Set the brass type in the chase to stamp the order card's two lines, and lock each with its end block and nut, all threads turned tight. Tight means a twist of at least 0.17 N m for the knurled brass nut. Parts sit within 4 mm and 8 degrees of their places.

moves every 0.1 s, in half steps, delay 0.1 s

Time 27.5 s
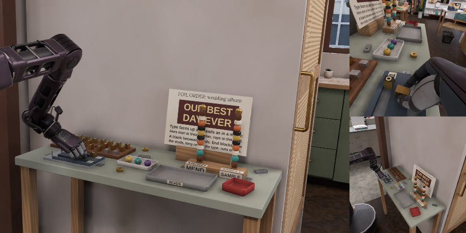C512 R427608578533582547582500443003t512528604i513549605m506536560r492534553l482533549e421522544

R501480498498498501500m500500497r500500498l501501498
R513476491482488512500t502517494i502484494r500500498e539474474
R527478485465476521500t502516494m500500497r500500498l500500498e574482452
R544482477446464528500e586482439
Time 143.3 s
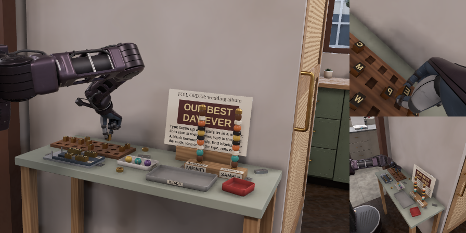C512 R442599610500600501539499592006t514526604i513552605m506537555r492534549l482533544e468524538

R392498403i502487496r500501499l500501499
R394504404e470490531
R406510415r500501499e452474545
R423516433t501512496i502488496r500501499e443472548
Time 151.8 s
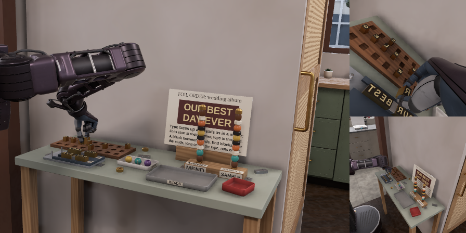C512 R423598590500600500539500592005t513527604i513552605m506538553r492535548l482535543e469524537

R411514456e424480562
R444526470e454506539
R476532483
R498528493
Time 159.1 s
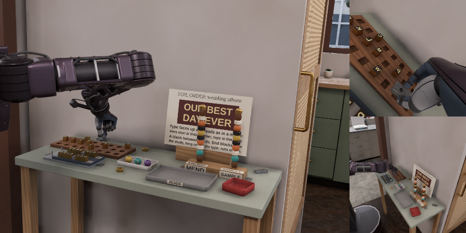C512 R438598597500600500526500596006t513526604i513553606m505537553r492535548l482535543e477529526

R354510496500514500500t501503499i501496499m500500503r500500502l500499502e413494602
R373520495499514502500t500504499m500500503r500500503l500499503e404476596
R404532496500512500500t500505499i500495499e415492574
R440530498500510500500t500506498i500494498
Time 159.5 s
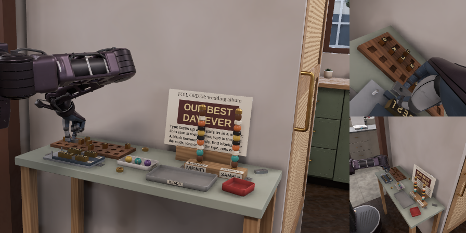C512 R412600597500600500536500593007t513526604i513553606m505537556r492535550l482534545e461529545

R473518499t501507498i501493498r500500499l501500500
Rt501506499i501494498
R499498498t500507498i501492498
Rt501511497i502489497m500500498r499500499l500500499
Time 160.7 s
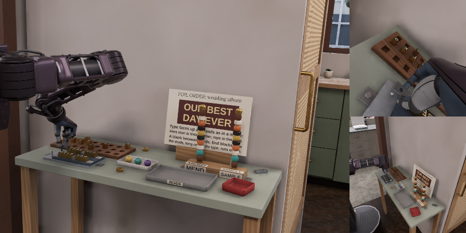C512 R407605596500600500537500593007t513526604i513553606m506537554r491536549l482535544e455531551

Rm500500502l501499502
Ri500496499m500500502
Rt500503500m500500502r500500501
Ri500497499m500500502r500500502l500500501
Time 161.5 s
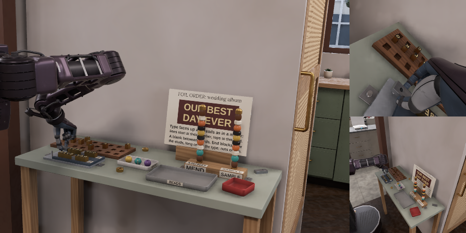C512 R407607596504600498538500593008t513525605i513553606m506537559r491534553l482534548e453531552

R499508504485502502500t500509498i501492498e488490507
R499506502496492501500t501514496i502487496m500500498r500501498l500500498
R500502500505490497500t501516495i502485495r500500498
R499500498509494496500t501514496i502487496m500500497r500500498
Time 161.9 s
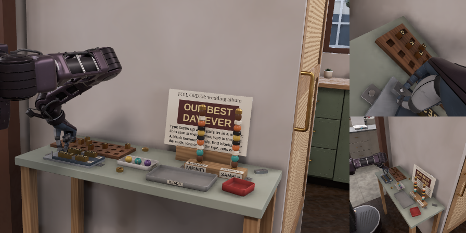C512 R407609597504600492537506593006t513526604i513552605m506537559r491534552l482534547e449529554

R497504497509502496500t501512496i502489496m500500497r500500498l501501498
R497508497507506498500t501510497i502491497r500500498
R497508497t500508498i501492498m500500498r500501498l500501498
R499504498502502499500t500507498i501493498m500500498
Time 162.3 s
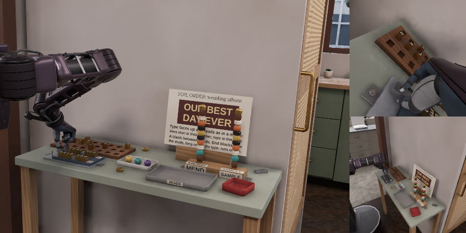C512 R406610597506600497538501592006t513526604i513552605m506537556r492534549l482535545e449530554

Rr500501499
Ri501493498
Rt501506498i501494498m500500501
Rt500505499i500496499l500500501
Rt500502500i500498500m500500501l500500501
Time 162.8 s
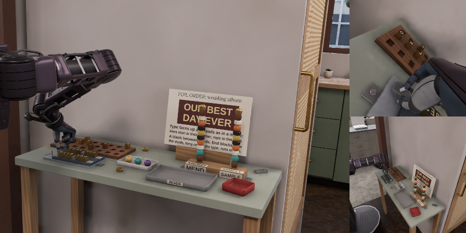C512 R407610597506600498538500592006t513526604i513552605m506537554r492535548l482535544e449531554

Rt500499500i500501500m500500499l500500499
Rt500497500i500503500l500500499
Rt500495500i500505500
Rt500494500i500506500m500500503r500499503l500500502
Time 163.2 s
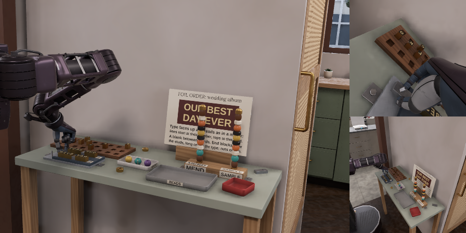C512 R407610597506600498538500592009t513524605i513554606m506537554r492535548l481535543e449531554

Rt500496500i500504500m499500505r500499504l501499504
Rm499499506r500499503l501499503
R498494499m500500505r500500502l501498503
R498468499i500499500m500500502r500500502l500499502
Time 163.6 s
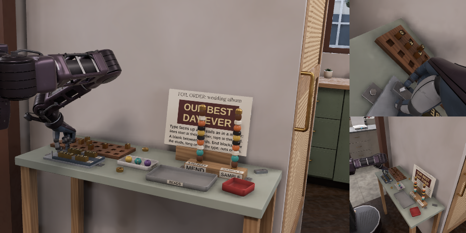C512 R407610597506600498538500592017t513519605i513560606m505537558r492534552l482534547e449531554

R501442498500496500500m500500502l500499502
R512432487499478498500r500500502
R527440472497454495500r500500502l500500502
R547458451498430493500
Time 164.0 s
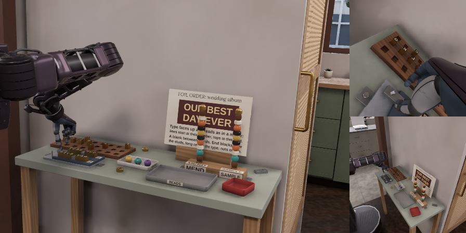C512 R407602596507600498534500594016t513519605i513559606m505536561r492534554l482533549e452524552

R559478440498418491500e595466406
R551506446500422492500e595512406
R534526462502432494500e573544425
R514526481501458496500e544542456
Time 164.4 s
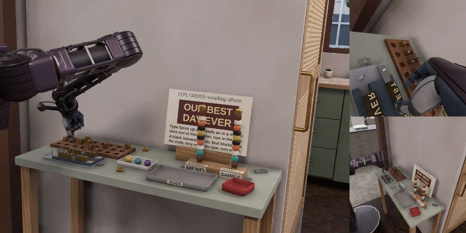C512 R417597586512599502485500599016t513519605i513559606m505536562r492534555l482533550e468518536

Re518520482
hold
hold
hold
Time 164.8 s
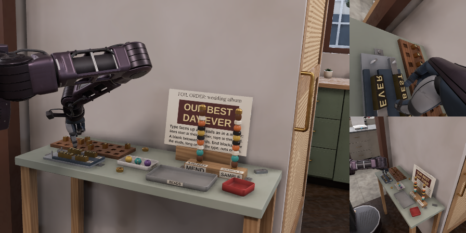C512 R419600584513599505466500594016t513519605i513559606m505536562r492534555l482533550e473523531

R500500500 B500499500
B501494500
B503488500
B505481500
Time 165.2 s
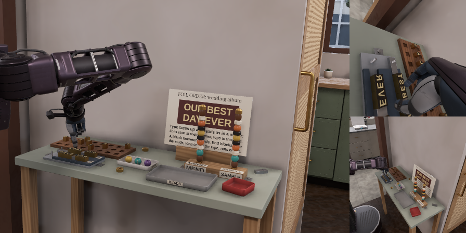C512 R420600584513599505467500594016t513519605i513559606m505536562r492534555l482533550e474523530

B507474500
B508467500
B509461501
B510456501
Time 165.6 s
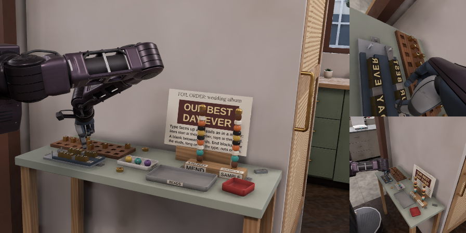C512 R430600581514599505467500594016t513519605i513559606m505536562r492534555l482533550e484523528

B512452500
B513447500
B514442501
B515438501
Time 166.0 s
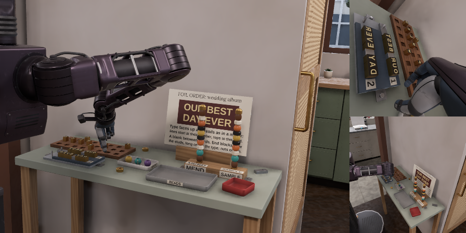C512 R449600575513599505467500594016t513519605i513559606m505536562r492534555l482533550e503523522

B515435500
B516432500
B516432501
B517430501
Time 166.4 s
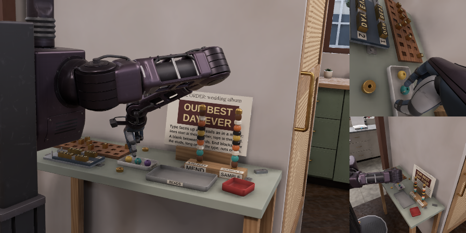C512 R475600566513599505467500594016t513519605i513559606m505536562r492534555l482533550e528523513

B517429501
B517429500
B517431500
B516432500
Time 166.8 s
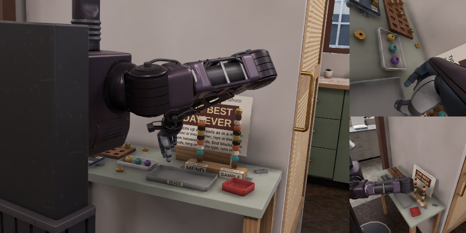C512 R503600557513599505466500594016t513519605i513559606m505536562r492534555l482533550e556523504

B515435501
B515437501
B514441501
B513445500
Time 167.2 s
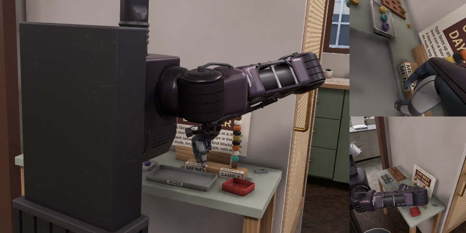C512 R529600549513599505466500594016t513519605i513559606m505536562r492534555l482533550e583523496

B512451500
B511454500
B510461501
B508467501
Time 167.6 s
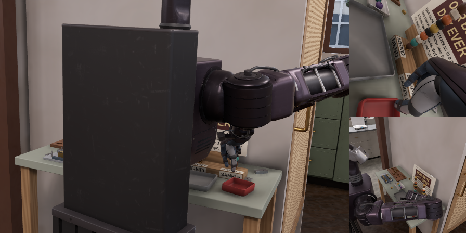C512 R550600542513599505466500594016t513519605i513559606m505536562r492534555l482533550e603523490

B507473500
B505479500
B503486500
B501493500
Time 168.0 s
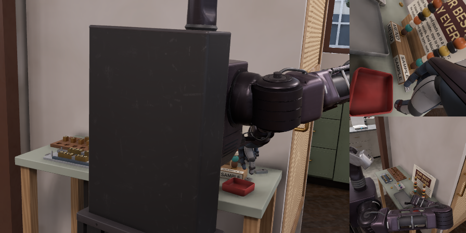C512 R561600539513599505466500594016t513519605i513559606m505536562r492534555l482533550e615523486

hold
hold
hold
hold
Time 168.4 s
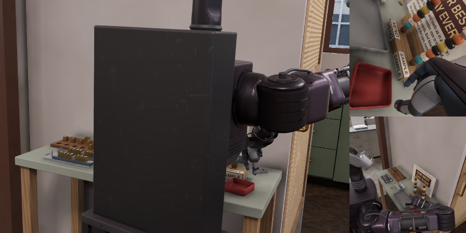C512 R562600538513599505466500594016t513519605i513559606m505536562r492534555l482533550e617523486

hold
hold
hold
R510498530e502512499
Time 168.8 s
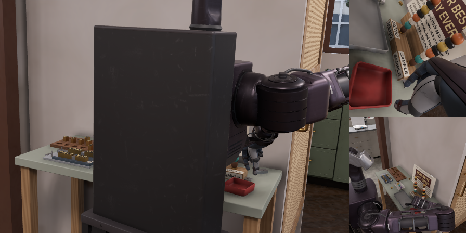C512 R563600538513599505466500594016t513519605i513559606m505536562r492534555l482533550e617523485

R526500563e496510507
R540504594
R546508611
R546510615500500500500
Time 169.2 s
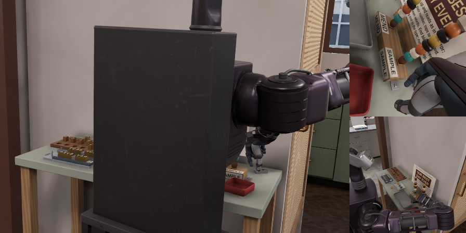C512 R568601551513599505466500594016t513519605i513559606m505536562r492534555l482533550e616524487

R544514608
R536516591
R528518568502502499500
R516512538
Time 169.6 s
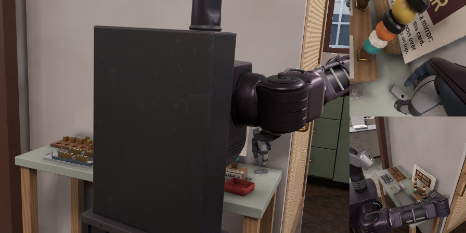C512 R577604571513599504466501594016t513519605i513559606m505536562r492534555l482533550e607523497

R504506514
hold
hold
R498500499
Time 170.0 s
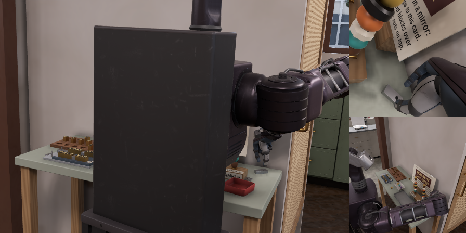C512 R578605574513599505467500594016t513519605i513559606m505536562r492534555l482533550e604525499

R498512499500500500500
R497532497
R497542497
R498536499
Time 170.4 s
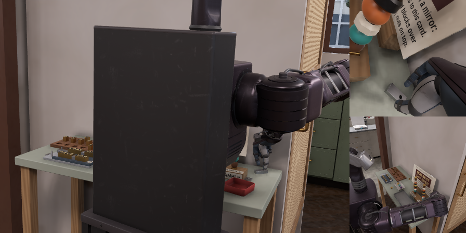C512 R578609574513599505467500594016t513519605i513559606m505536562r492534555l482533550e604527500

R498520499
hold
hold
hold
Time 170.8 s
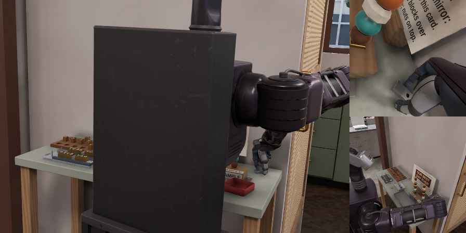C512 R578612574513599505467500594016t513519605i513559606m505536562r492534555l482533550e604531500

Rt500505500i500494500
R498502499
Rt500505500i500493500
Ri501496499
Rt501507498i502489497l501500499
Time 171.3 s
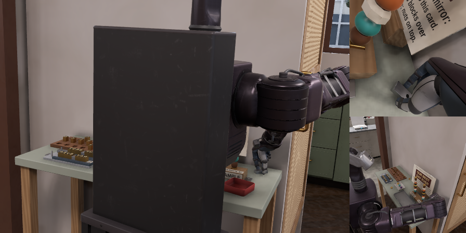C512 R578612574513599505467499594010t513523605i512557606m505536562r492534555l482533550e604531500

Rt501514496i503483495m500500498r500500497l501500498
Rt502518494i503481493m500500497
Rl501500498
R498496499m500500497r500500498l501500498
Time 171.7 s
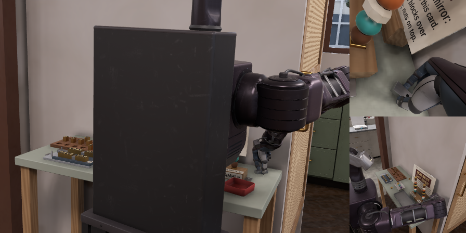C512 R578613574513599505467500594006t513525604i513551605m505536560r492534553l482533549e604531500

R498470499i503484494r500500498
R497442497500506500500t501514496i502487496m500500497r500500498l500500498
R493438481498526499500t501508498i501493498r500500498l500500498
R488452461498554499500t501506498i500494498m500500497r500500498
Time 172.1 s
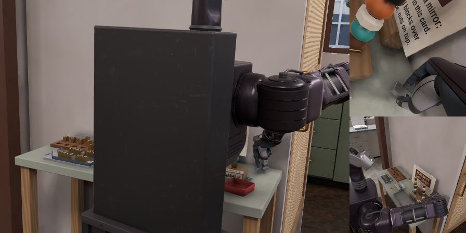C512 R578608574513599505468500595006t513526604i514551605m505536557r492534551l483533546e605528499

R487466444500582500500r500501498
R484470431502602499500m500501499l500501499
R481476420501610498500t501509498i501492498m500501499e481486515
R478480410498610499500t501513496i502488496r499501499e453458533
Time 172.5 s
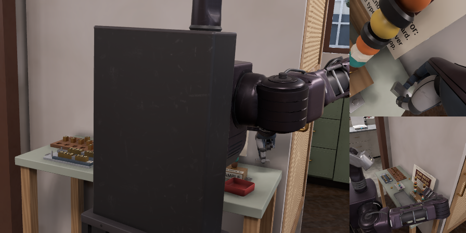C512 R577600564513599498515500599007t513525604i513551605m505536554r492535549l482533545e607525497

R475482404498608499500t502516495i503485494m500501499l500501499e428428542
R477484396499608498500i502484494r500501499e418422539
R477486398497608497500i502485494r500501499e411428535
R474490401496610499500l500501499e415442528
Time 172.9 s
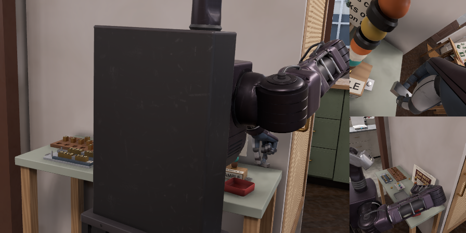C512 R572596546508599490577500564006t513526604i514551605m505538553r491536548l482534544e596514503

R473492413496614499500e425458522
R471496425496614499500e446478516
R469498435498616499500t501515495i501486495r500500499e468494512
R468500443498616499500e492506506
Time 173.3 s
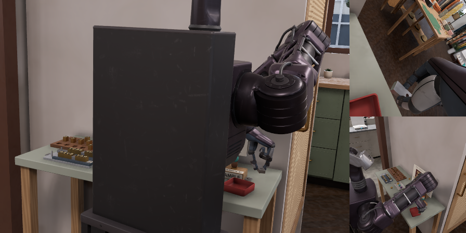C512 R567595528499599487600500494006t513526604i514551605m505538553r491536547l482535543e583505507

R469502450498618501500e519516499
R469504454498618501500t501513496i502487495m500500499e540526492
R468506458498618501500e550524485
R468508460498618501500t501512497i502488496e554516478
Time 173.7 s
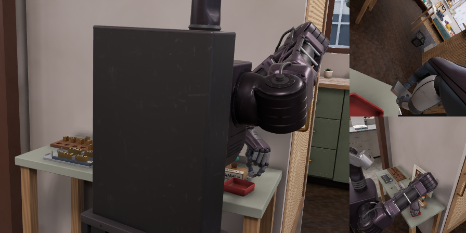C512 R561595519490599492567500426006t513526604i513551605m505538553r492536547l482535543e585507507

R467508462499618502500e569520468
R467512462499616502500t502513496e592542453
R471518469499596502500e586552454
R479522478499572502500t502511496i502489496e560540463
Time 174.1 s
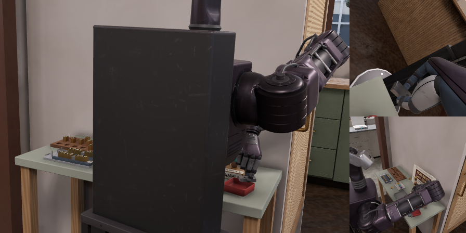C512 R555597511487599501495501400007t513526604i513551605m505538552r492536547l482535543e598512502

R484514489499542502500t501510497
R491506495
hold
Rt500508498i501492498
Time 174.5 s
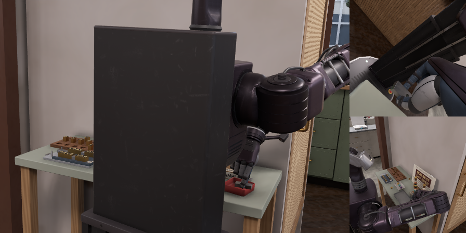C512 R553600509487599505462500407007t513525604i513551605m505538552r492536547l482535543e605517497

Rt500507498i501494498m500500501
Rr500500501 B500501500
Rl500499501 B499506500
Rm500500501 B498513500
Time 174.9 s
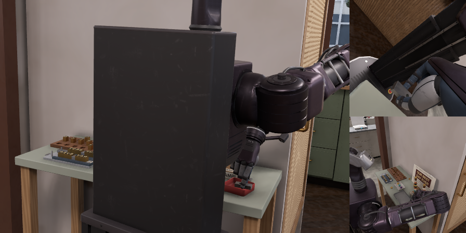C512 R553600508487599505462500407007t513525604i513552605m505538553r492536547l482535543e605517497

B497520500
B497527500
B496533500
B495539501
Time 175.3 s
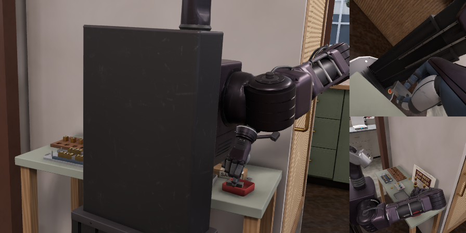C512 R546600511487599505462500407007t513525604i513552605m506538554r492536548l481534544e598517500

B493545501
B493551500
B492556500
B492560501
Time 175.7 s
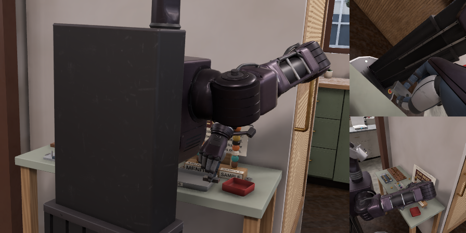C512 R529600519487599505463500407007t513525604i513552605m506538554r492536548l481534544e582517507

B491566501
B491569500
B490571500
B490573501
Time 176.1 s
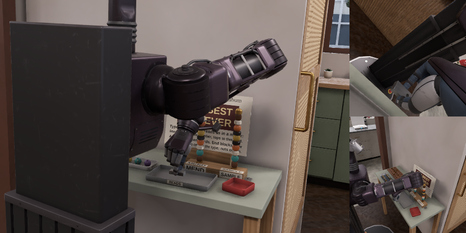C512 R504600529487599505463500407007t513525604i513552605m506538554r492536548l481534544e557517518

B489575501
B490576501
B490577500
B490576500
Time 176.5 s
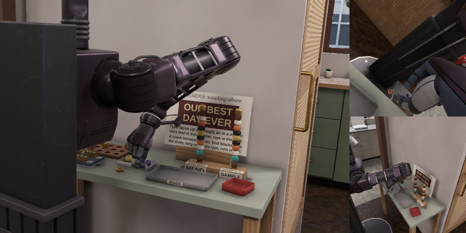C512 R476600541487599505463500407007t513525604i513552605m506538554r492536548l481534544e529517530

B489576501
B490574501
B490571501
B490569500
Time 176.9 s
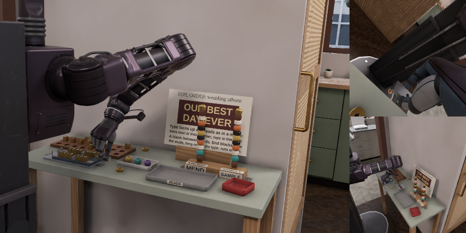C512 R447600554487599505463500407007t513525604i513552605m506538554r492536548l481534544e500517542

B491566500
B492562500
B492558501
B493552501
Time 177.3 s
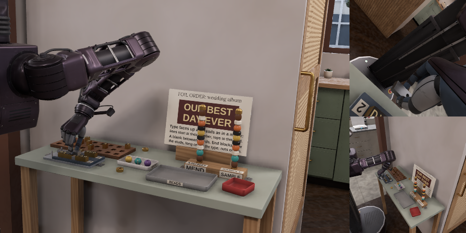C512 R421600565487599505463500407007t513525604i513552605m506538554r492536548l481534544e474517553

B494546500
B494540500
B495535500
B496529501
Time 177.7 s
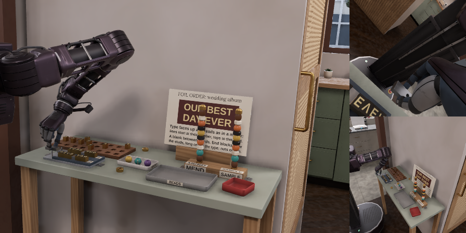C512 R403600572487599505463500407007t513525604i513552605m506538554r492536548l481534544e456517561

R500500500500502500500 B497522500
B498515500
B499507500
hold
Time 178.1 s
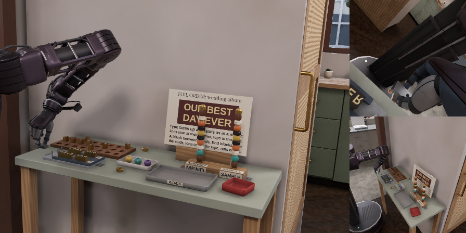C512 R394600576487599505463500407007t513525604i513552605m506538554r492536548l481534544e447517565

hold
hold
R496498499
hold
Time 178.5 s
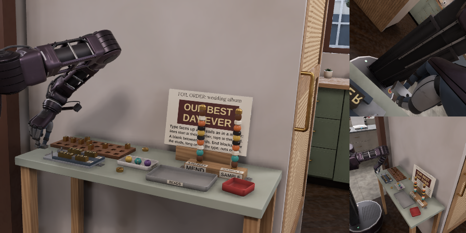C512 R394600576487599505463500407007t513525604i513552605m506538554r492536548l481534544e447517565

hold
hold
R517500519
R533504536500502500500
